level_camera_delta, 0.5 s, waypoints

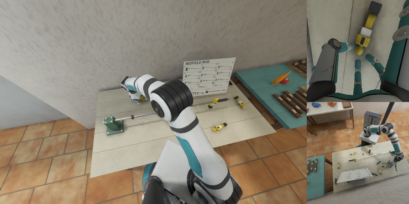R -117 709 504, 15 96 25, -51 29 -81, 42, tips 0 -29 146, 113 -37 129, 17 24 147, -17 23 147, -112 -36 130. Base. Camera 1563, 0 84 55, 100 0 0

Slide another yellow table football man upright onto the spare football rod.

R502511501500500500498t500502500i500500500m499498500r502497500l500500500 B500500500
